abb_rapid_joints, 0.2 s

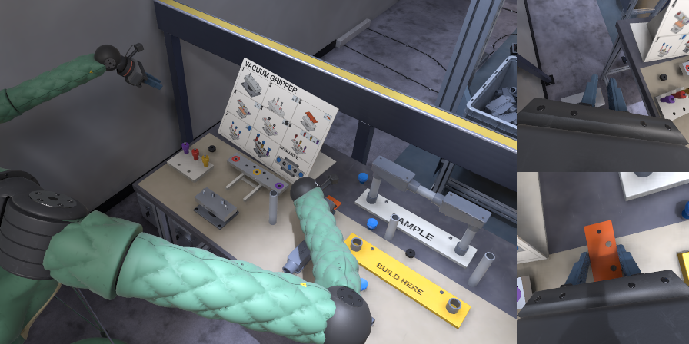R joints 49 69 -76 103 -143 51 65, 771 -525 16, 55 -13 -83, -22 -98 1, 51. L joints 40 41 -40 99 -123 59 -3, 898 220 158, 55 -45 -70, -62 -78 1, 19. Torso joints 744. Camera -143 -794 1153, 60 34 -72, 49 -87 0
T_ROB_R: MoveAbsJ [49.5,69.2,-75.5,102.7,-142.8,50.7,64.8], vmax, fine, tool0;
T_ROB_R: g_MoveTo 50.8;
T_ROB_L: MoveAbsJ [39.5,41.1,-39.7,98.5,-122.6,58.5,-2.6], vmax, fine, tool0;
T_ROB_L: g_MoveTo 19.5;
Set_torso [744.3];

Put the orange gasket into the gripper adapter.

T_ROB_R: MoveAbsJ [50.8,70.8,-75.4,104.1,-139.4,49.2,59.0], vmax, fine, tool0;
T_ROB_R: g_MoveTo 40.9;
T_ROB_L: MoveAbsJ [39.5,41.1,-39.7,98.6,-122.6,58.5,-2.6], vmax, fine, tool0;
